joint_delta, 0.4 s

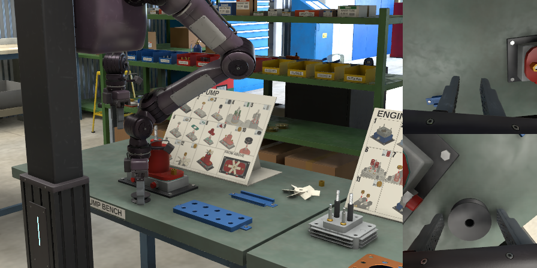R joints 48 19 -128 103 -44 -49 30, 131 -66 14, 0 0 -100, -68 -74 0, 76. L joints 82 57 -124 126 -58 -27 -40, 284 218 162, 0 1 -100, -22 -98 -1, 29. Torso joints 920. Base. Camera -908 -1270 574, 71 66 -23, 68 -74 -1

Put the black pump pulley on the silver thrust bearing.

R499499502498496502502469 B500500500
